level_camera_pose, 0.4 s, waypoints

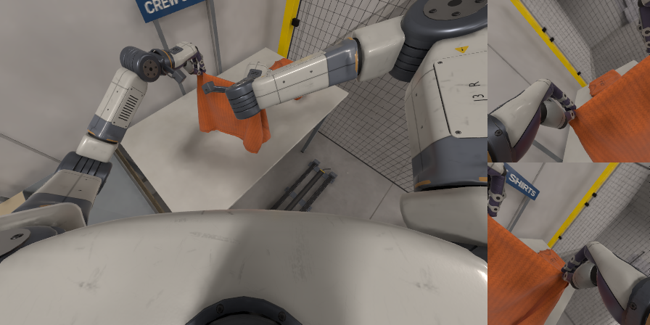R 36 378 484, 14 86 50, 22 -52 83, 0, tips 14 40 124, 22 50 126, 5 51 125, -13 47 122, -28 49 109. L -156 379 576, 27 86 43, -46 51 -73, 0, tips 15 -39 124, 22 -51 126, 8 -50 126, -13 -47 121, -28 -49 110. Base. Head 0 63. Camera 1627, 0 89 45, 100 0 0
R509595371514586550522448583000t500500500i500500500m500500500r500500500l500500500 L461595394527586543454551427000t500500500i500500500m500500500r500500500l500500500 B500500500 E500500

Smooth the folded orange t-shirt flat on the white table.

R516594376507585552511448584000t505536481i497479490m500489495l500501500 L465594393522585547464552423000t504467484i497522489m497512493 E500499
